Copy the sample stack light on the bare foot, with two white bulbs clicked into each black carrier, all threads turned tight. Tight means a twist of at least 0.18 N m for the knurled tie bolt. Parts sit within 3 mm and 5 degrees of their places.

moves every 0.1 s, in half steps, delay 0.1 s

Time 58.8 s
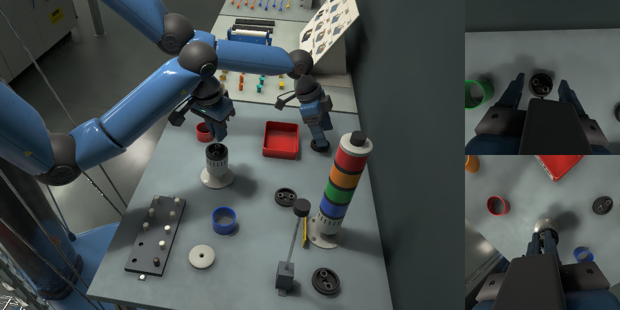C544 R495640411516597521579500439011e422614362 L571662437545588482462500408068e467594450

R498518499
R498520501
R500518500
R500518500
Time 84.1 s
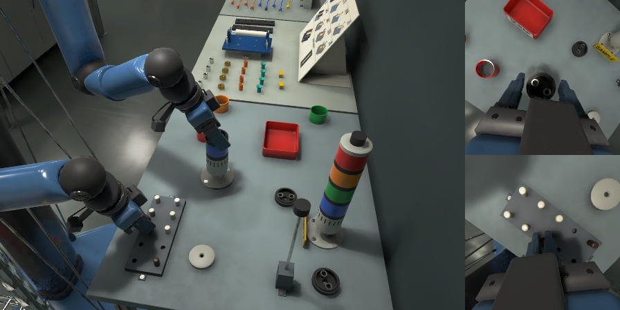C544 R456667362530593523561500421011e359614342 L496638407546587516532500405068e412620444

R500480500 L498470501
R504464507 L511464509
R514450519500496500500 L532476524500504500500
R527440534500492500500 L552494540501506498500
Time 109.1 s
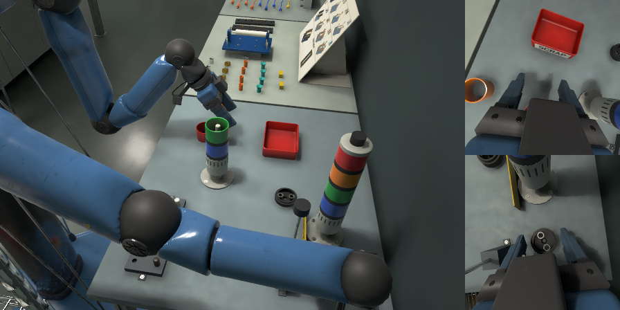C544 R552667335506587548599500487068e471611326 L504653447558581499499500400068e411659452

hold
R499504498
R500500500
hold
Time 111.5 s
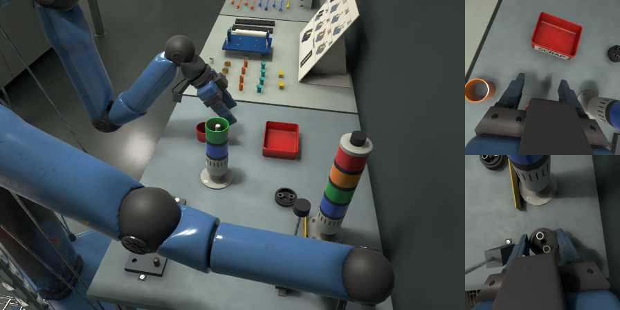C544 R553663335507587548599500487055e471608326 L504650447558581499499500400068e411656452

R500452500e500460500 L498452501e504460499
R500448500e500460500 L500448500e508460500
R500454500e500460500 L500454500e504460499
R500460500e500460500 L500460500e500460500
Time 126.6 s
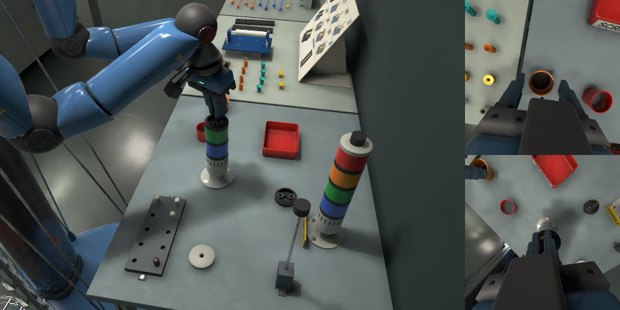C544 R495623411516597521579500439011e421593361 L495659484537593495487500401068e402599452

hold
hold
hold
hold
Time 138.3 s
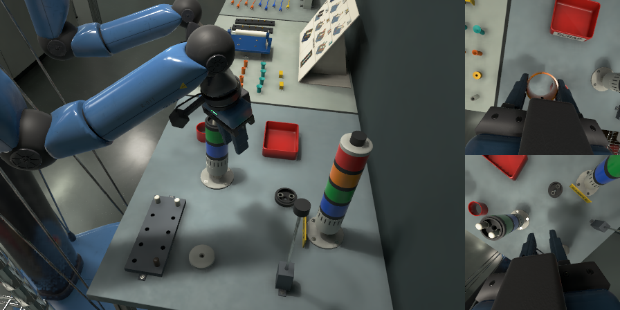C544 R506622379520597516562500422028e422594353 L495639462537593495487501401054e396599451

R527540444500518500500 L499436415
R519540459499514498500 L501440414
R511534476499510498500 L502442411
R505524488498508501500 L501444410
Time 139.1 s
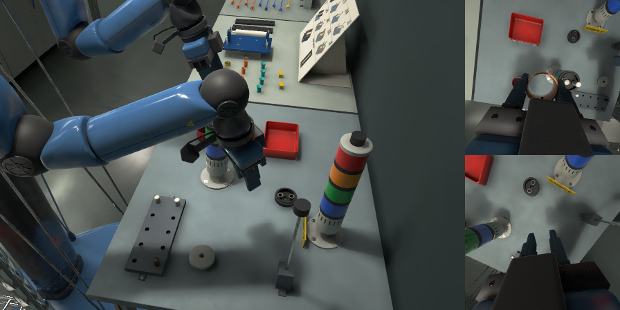C544 R512632367522597513550500413028e422594349 L495613422537593495487500401054e407599451

L501476416
L500498437
L499522471
L500528494
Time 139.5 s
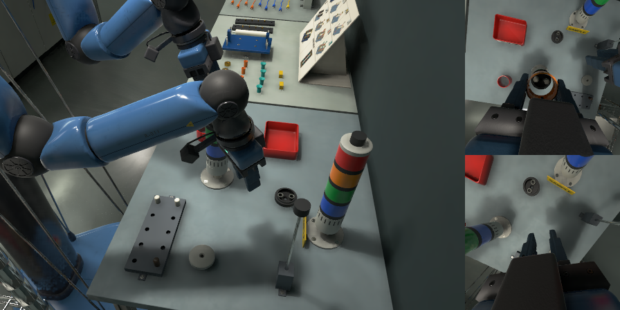C544 R512633367522597513550500413028e422594349 L495610406537593495487500401054e415598444

L500516500
hold
hold
L500498500
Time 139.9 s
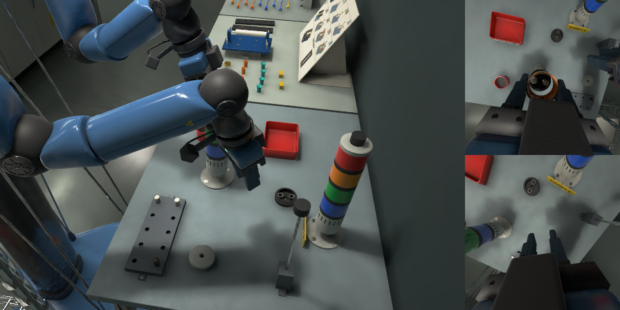C544 R511632367522597512550500413028e422594349 L495613406537593495487500401054e414598445

hold
L500500500
L501510502
L501522504
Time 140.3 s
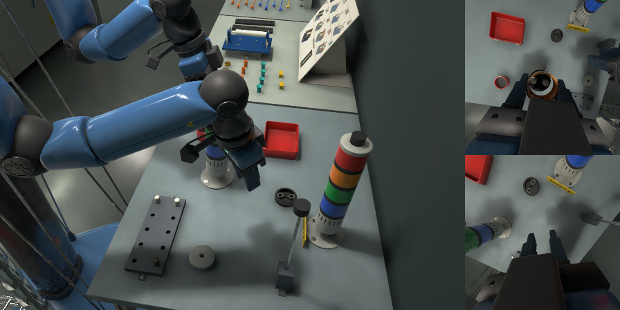C544 R512632367522597513550500413028e422594349 L495613406537593495486500401054e414598445

L501528502
L500528500
L500524500
L500516500
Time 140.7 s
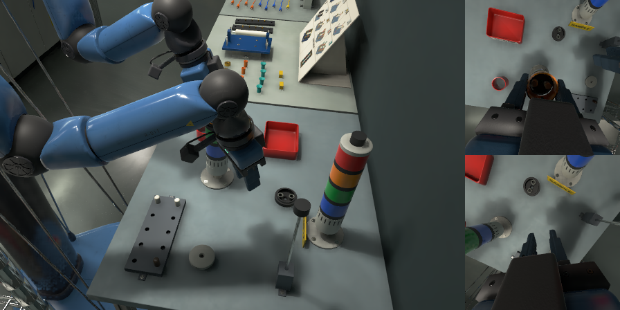C544 R512632367522597513550500413028e422594349 L496619407537593495487500401054e412598447

L500512500
L498508501
hold
hold
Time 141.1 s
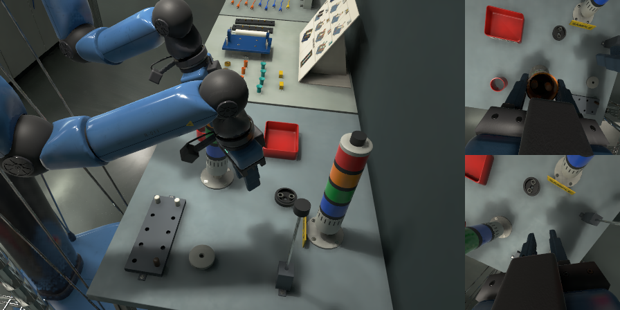C544 R511632367522597513550500413028e422594349 L496622407537593495487500401054e410598447

hold
R500500500500500500540 L500504500501500502514
hold
hold
hold
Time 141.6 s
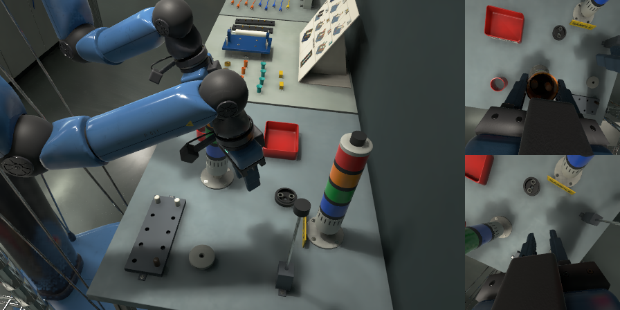C544 R511632367522597513550500413037e422594349 L495622407537593495487500401063e411598447

hold
hold
hold
hold
R508504506501502498500 L500486500
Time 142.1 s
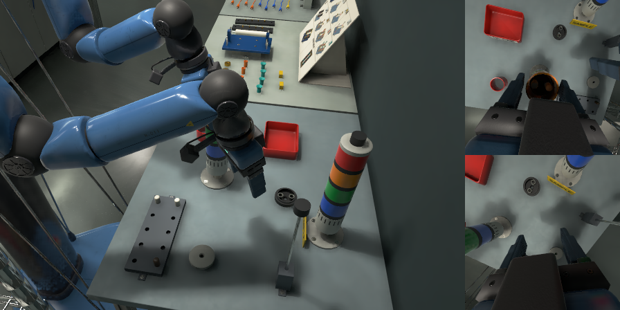C544 R512632367522597513550500413068e422594349 L496622407537593495487500401068e411598447

R522514516503508495500 L500464500
R535526527504512493500 L494450502
R549534535505516490500 L483444507499500498500
R557542541505520488500 L465462521
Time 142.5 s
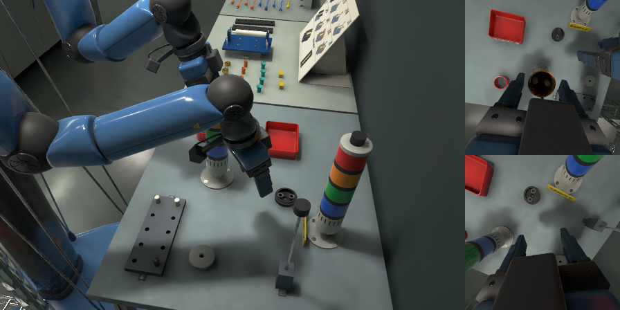C544 R517637372527595513544500410068e423593350 L495614407537593495486500401068e413598446

R560548544504522486500 L441500539499500496500
R558552547504522486500 L433534554501500496500
R558554547504522486500 L442556562501500496500
R552556540504522486500 L459568565498500494500
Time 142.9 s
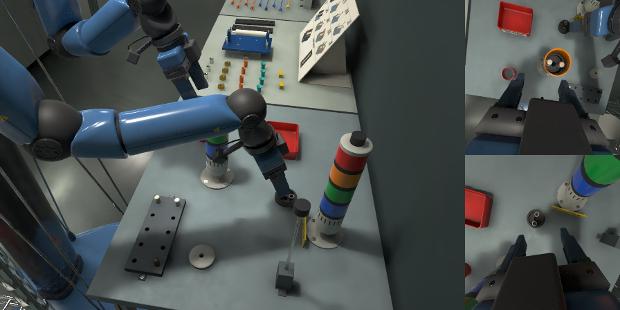C544 R531648381537592511529500404068e430590354 L483616416540592495486500401068e401599453

R545556532504520486500 L476576564498500494500
R534550521503516489500 L488578564501500496500
R518540511501512491500 L500580563501500496500
R507526504500508494500 L511580562500500494500
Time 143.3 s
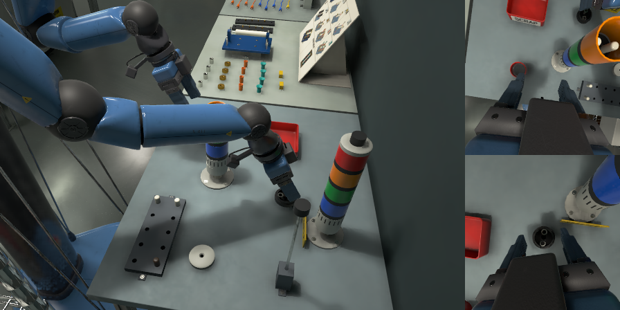C544 R539660388546588507515500401068e439585360 L478633431543590494486500401068e380596461

L517580562
R501500502 L521574556499498496500
L527568546498498494500
L525558534501500496500
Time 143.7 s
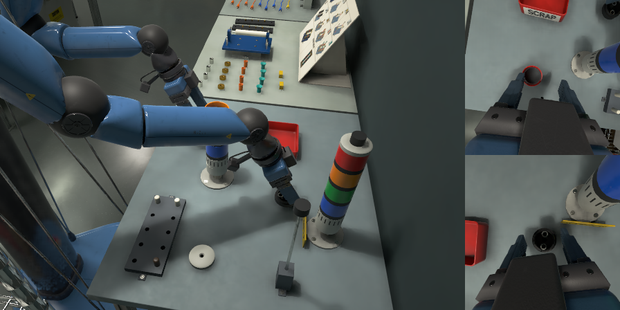C544 R540662388548587506513500401068e440584361 L482650443546588493487499401068e375595456

L518546524501500498500
L512528513
L503510503
hold
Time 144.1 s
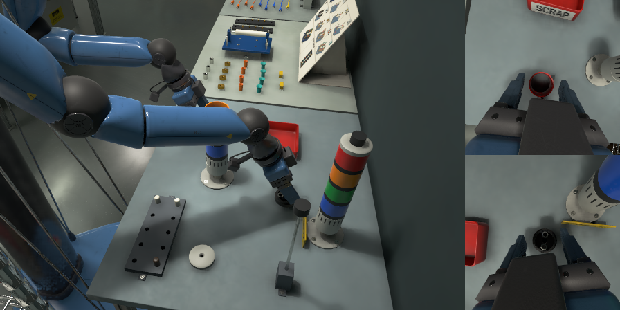C544 R540662388548588506513500401068e440584361 L485659448548588493487500401068e378596453

hold
L500500500
R500510500
R499528498
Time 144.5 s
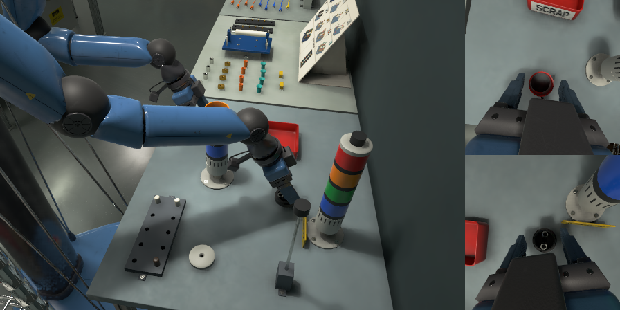C544 R540663388548587506513500401068e440584361 L485659448548588494487500401068e378596453

R499534498
R500530500
R500518500
R498508501
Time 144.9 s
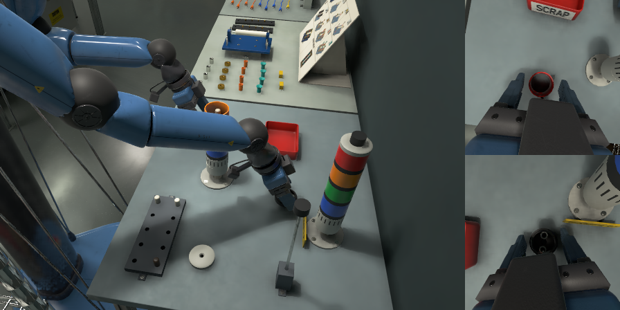C544 R540669388548587506513500401068e444581362 L485659448548588494487500401068e378596453

hold
hold
hold
R500500500500500500482
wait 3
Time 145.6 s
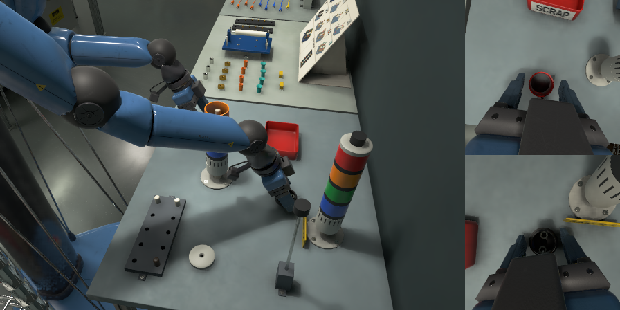C544 R540670388548588506513500401068e445580363 L485659448548588494487500401068e378596453

hold
hold
R500494500
R500484500500500500494
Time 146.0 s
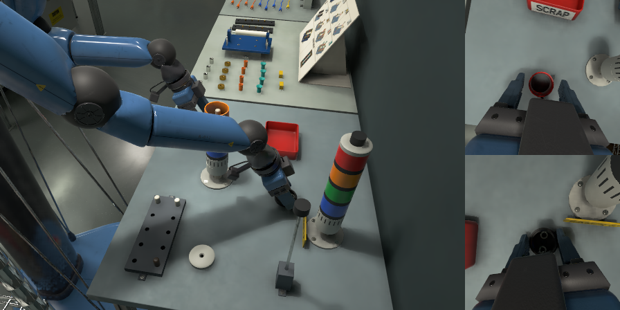C544 R540670388548588506513500401055e445580363 L485659448548588494487500401068e378596453

R498472501500494500500
R498460501500484500500
R495450504500476500500
R492442507500470500500
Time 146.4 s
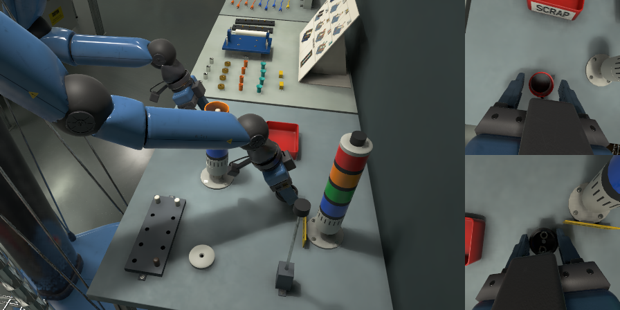C544 R540664388548587509519500402055e441584360 L485659448548588494487500401068e378596453

R490436507500466500500
R488436508500466500500
R485438511500466500500
R481438512500466500500
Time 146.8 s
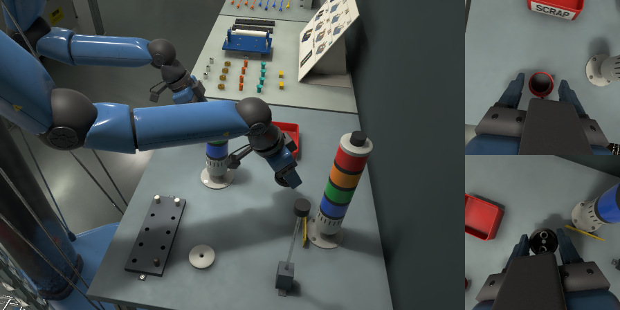C544 R538650390544587520542499409055e435587357 L485659448548588494487500401068e378596453

R477438513501466502500
R475440514501466502500
R471442513500464500500
R467444514500464500500
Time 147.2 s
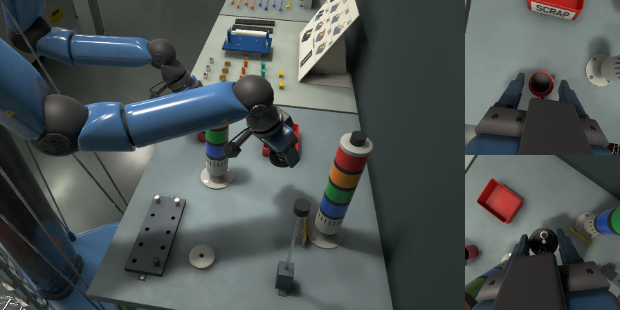C544 R533636393537588531564500423055e433589355 L485659448548588494487500401068e378596453

R465446517501466502500
R464446518501466502500
R460448519500466500500
R458452519500466500500
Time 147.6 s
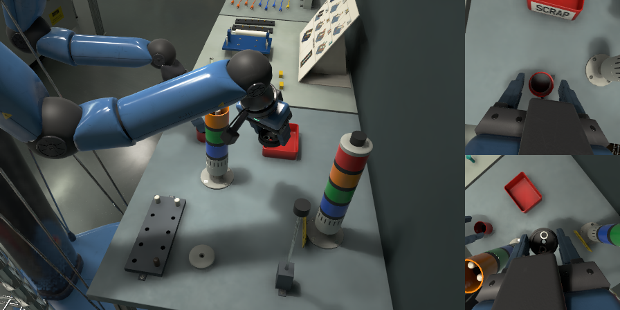C544 R525624396528587540582500443055e432589355 L485659448548588494487500401068e378596453

R454454520501466502500
R452456521501466502500
R450458522501466502500
R446462523501466502500
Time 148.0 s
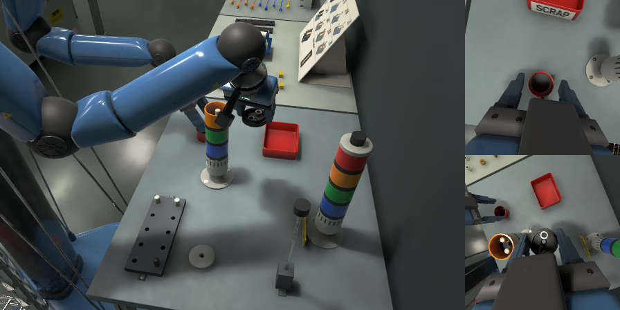C544 R514614400516587546594499467055e432589355 L485659448548588494487500401068e378596453

R444466523500466500500
R443472524500466500500
R444482523501468502500
R448498522499472502500
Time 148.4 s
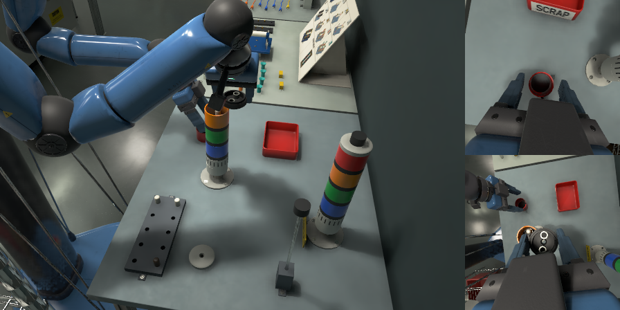C544 R502606405504587548600499493055e431590356 L485659448548588494487500401068e378596453

R463512516498478501500
R481524508500486500500
R494522502501492502500
hold
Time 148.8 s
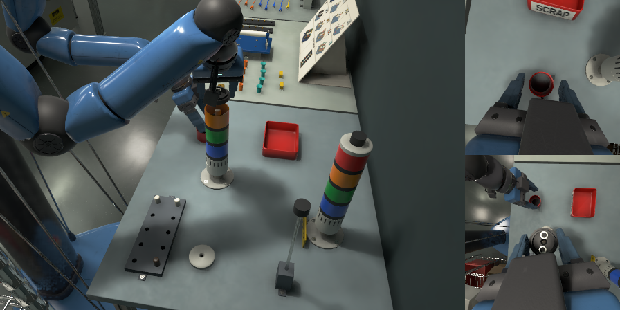C544 R494608409496588548600500510055e428591357 L485659448548588494487500401068e378596453

R502502499
hold
hold
R498510501
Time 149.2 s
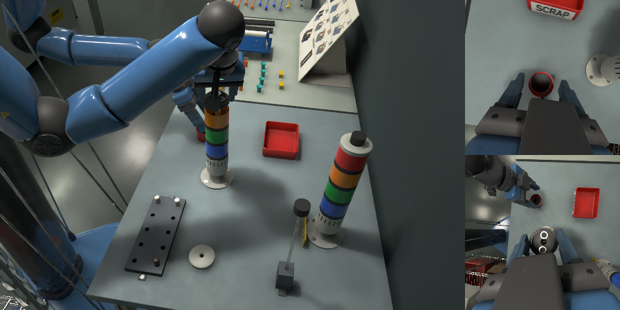C544 R494610409494588548599501511055e428591357 L485659448548588494487500401068e378596453

R500520500501500498500
R500520500
R500516500
R500512500
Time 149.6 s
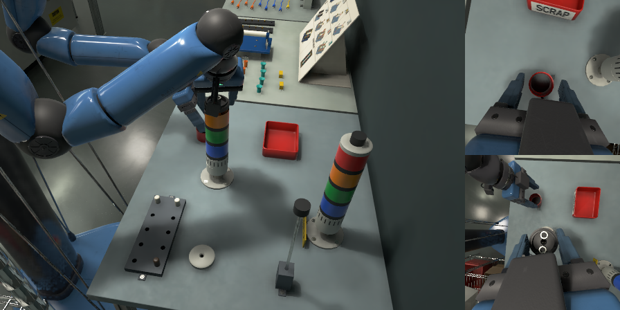C544 R494613409495587548599499511055e427592357 L485659448548588494487500401068e378596453

R500508500
hold
hold
hold
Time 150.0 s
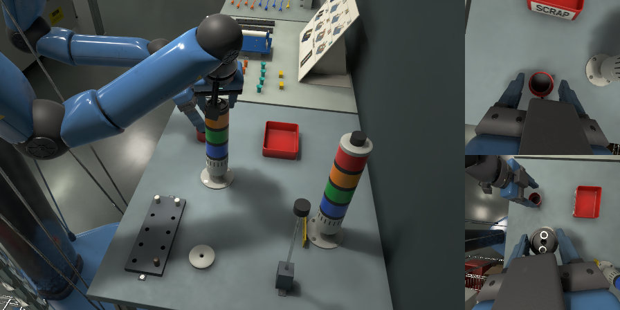C544 R494615409495587548599499511055e426592356 L485659448548588494487500401068e378596453

R500504500500500500513
hold
hold
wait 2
R500500500
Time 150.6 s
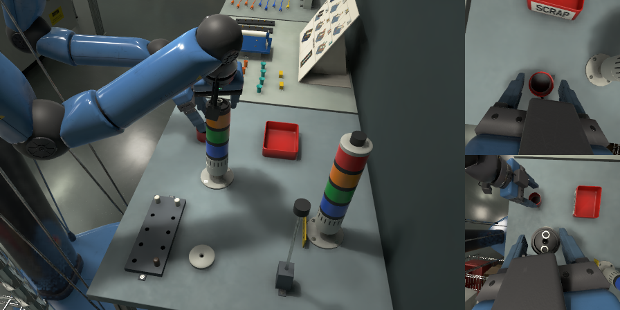C544 R494615409495587548599499511068e426592356 L485659448548588494487500401068e378596453

R500488500
R500468500
R498462486498504501500
R495474462498512501500
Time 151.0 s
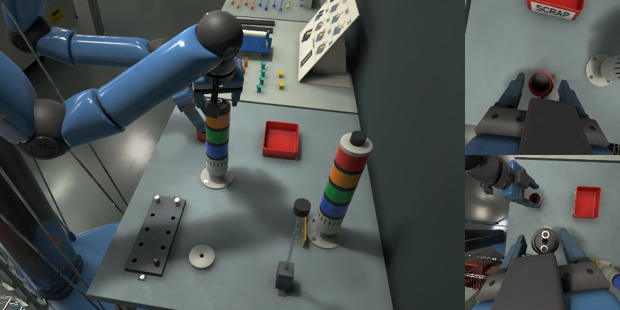C544 R494612409495587548599499511068e427591357 L485659448548588494487500401068e378596453

R487500439498520501500
R478528423496526501500
R468548422494528502500
R457560434496528499500
